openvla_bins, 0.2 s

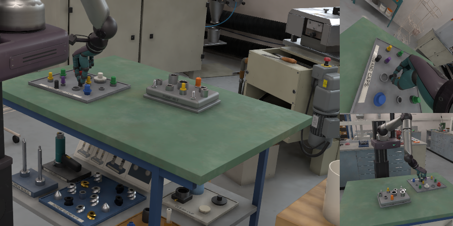R -302 -116 1868, -9 92 38, -61 -36 71, 1, tips 15 35 124, 16 58 125, 7 43 66, -9 40 58, -21 40 53. Base. Camera 621, 7 -93 -36

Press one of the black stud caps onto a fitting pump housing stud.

146 114 120 128 128 128 0 128 128 128 128 128 128 128 128 127 128 129 127 128 129 127 128 128 128
